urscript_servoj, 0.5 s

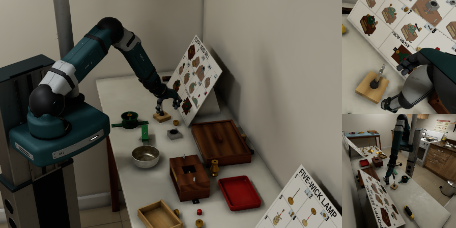R joints -97 57 92 -8 24, -47 642 74, -25 5 -97, 20 98 0, 71, tips 15 4 124, 21 90 125, 4 89 126. Torso joints 781. Base. Camera 1418 -747 1245, -62 60 -51, 70 72 -1
servoj([-1.6939, 1.0026, 1.5977, -0.1478, 0.4110])
rq_move(67)
set_thumb([0.015, 0.004, 0.124])
set_index([0.021, 0.090, 0.125])
set_middle([0.004, 0.089, 0.126])
set_torso([0.781])
set_base([0.000, 0.000, 0.0000])

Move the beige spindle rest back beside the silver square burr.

servoj([-1.7182, 1.0728, 1.5439, -0.1647, 0.4211])
